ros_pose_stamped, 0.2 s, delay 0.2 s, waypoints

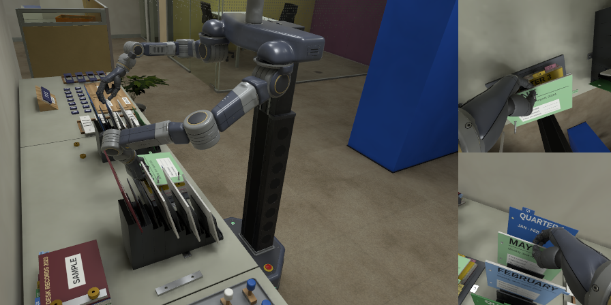R 491 -321 259, 3 38 -93, 100 -6 1, 9, tips 20 64 112, 21 90 125, 4 87 126, -10 38 58, -21 38 55. L 443 -4 107, -88 -38 -30, -32 0 95, 0, tips 22 -68 108, 22 -79 127, 3 -79 126, -10 -38 58, -21 -37 55. Base. Camera 742 1070 795, -45 -74 -49, -87 48 6
right_pose: {position: {x: 0.4909, y: -0.3205, z: 0.2586}, orientation: {x: -0.715, y: -0.673, z: -0.143, w: 0.128}}
right_gripper: {position: 0.0091}
right_thumb: {thumb_x: 0.0202, thumb_y: 0.0643, thumb_z: 0.1117}
right_index: {index_x: 0.0213, index_y: 0.0895, index_z: 0.1253}
right_middle: {middle_x: 0.0042, middle_y: 0.0872, middle_z: 0.1255}
right_ring: {ring_x: -0.0099, ring_y: 0.0376, ring_z: 0.0583}
right_little: {little_x: -0.0211, little_y: 0.0376, little_z: 0.0545}
left_pose: {position: {x: 0.4426, y: -0.0041, z: 0.1074}, orientation: {x: 0.643, y: -0.486, z: -0.292, w: 0.515}}
left_gripper: {position: 0.0000}
left_thumb: {thumb_x: 0.0220, thumb_y: -0.0683, thumb_z: 0.1076}
left_index: {index_x: 0.0221, index_y: -0.0792, index_z: 0.1266}
left_middle: {middle_x: 0.0033, middle_y: -0.0792, middle_z: 0.1263}
left_ring: {ring_x: -0.0100, ring_y: -0.0379, ring_z: 0.0581}
left_little: {little_x: -0.0209, little_y: -0.0374, little_z: 0.0548}
base: {forward: 0.0000, left: 0.0000, turn_left: 0.000}

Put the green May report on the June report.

right_pose: {position: {x: 0.4884, y: -0.3198, z: 0.2457}, orientation: {x: -0.711, y: -0.676, z: -0.141, w: 0.130}}
right_gripper: {position: 0.0093}
right_thumb: {thumb_x: 0.0202, thumb_y: 0.0645, thumb_z: 0.1116}
right_index: {index_x: 0.0209, index_y: 0.0901, index_z: 0.1250}
right_middle: {middle_x: 0.0043, middle_y: 0.0873, middle_z: 0.1255}
right_ring: {ring_x: -0.0103, ring_y: 0.0377, ring_z: 0.0584}
right_little: {little_x: -0.0204, little_y: 0.0378, little_z: 0.0544}
left_pose: {position: {x: 0.4422, y: -0.0044, z: 0.1054}, orientation: {x: 0.642, y: -0.486, z: -0.291, w: 0.516}}
left_thumb: {thumb_x: 0.0233, thumb_y: -0.0806, thumb_z: 0.0959}
left_index: {index_x: 0.0217, index_y: -0.0647, index_z: 0.1250}
left_middle: {middle_x: 0.0035, middle_y: -0.0748, middle_z: 0.1258}
left_ring: {ring_x: -0.0102, ring_y: -0.0378, ring_z: 0.0582}
left_little: {little_x: -0.0203, little_y: -0.0375, little_z: 0.0547}
base: {forward: 0.0004, left: -0.0005, turn_left: -0.001}
